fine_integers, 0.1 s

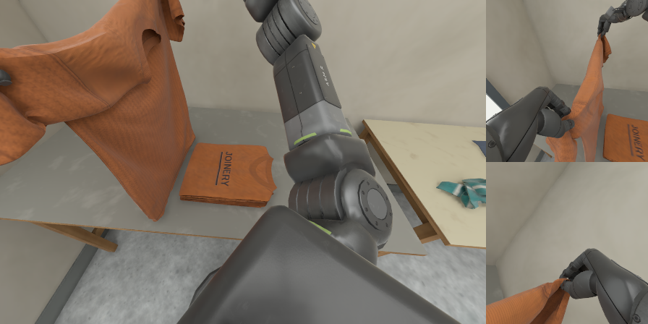R 694 -434 588, 60 -11 -79, 78 -14 61, 0, tips 15 40 125, 22 52 126, 3 47 125, -13 46 122, -28 49 109. L 403 -34 495, 10 -45 -89, -96 21 -21, 0, tips 14 -38 125, 21 -51 126, 4 -51 126, -12 -47 122, -27 -49 109. Base. Head -50 48. Camera 65 -62 573, 40 -51 -76, -77 -64 3
69389,-43441,58822,19813,16541,5584,0,1487,3993,12458,2172,5153,12597,301,4691,12482,-1269,4641,12201,-2761,4890,10945,40276,-3396,49491,17499,-22707,6313,0,1450,-3769,12486,2108,-5145,12596,429,-5108,12576,-1232,-4687,12188,-2729,-4878,10943,0,0,0,-8730,8367

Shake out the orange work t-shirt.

70624,-43363,56316,19908,16660,5371,23,1870,7077,10947,1901,3220,11695,464,3910,12106,-1269,4729,12201,-2760,4962,10940,41296,-3336,47073,17638,-22654,6179,0,1886,-6956,10995,1882,-3204,11735,489,-4224,12125,-1233,-4687,12190,-2799,-4896,10934,-4,-3,-1,-8720,8361
